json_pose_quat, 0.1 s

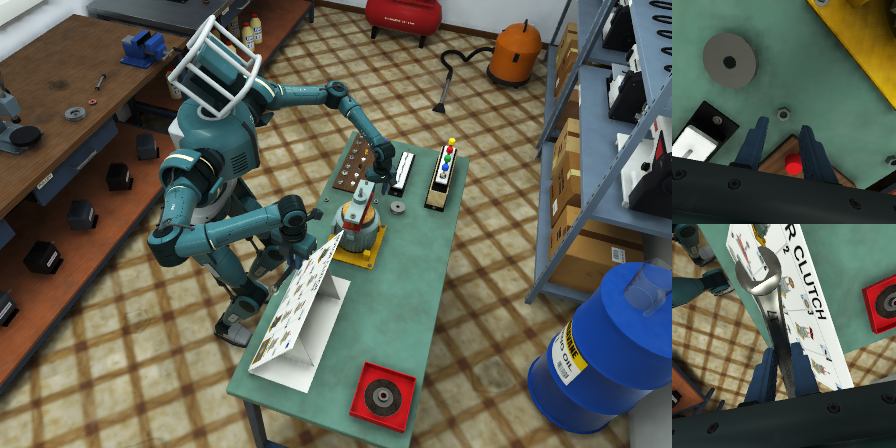R 430 -346 1101, 0 0 -100, 98 -20 0, 17. L 528 270 821, -1 0 -100, -86 -50 1, 35. Base. Camera 737 -1047 2150, -18 63 -76, 95 32 4
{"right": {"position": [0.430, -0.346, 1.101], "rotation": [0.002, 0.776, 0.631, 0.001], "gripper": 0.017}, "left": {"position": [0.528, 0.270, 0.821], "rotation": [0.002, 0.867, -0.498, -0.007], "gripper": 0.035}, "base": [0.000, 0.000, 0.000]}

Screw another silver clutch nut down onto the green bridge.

{"right": {"gripper": 0.000}, "left": {"position": [0.527, 0.270, 0.818], "rotation": [0.000, 0.867, -0.498, -0.007]}}
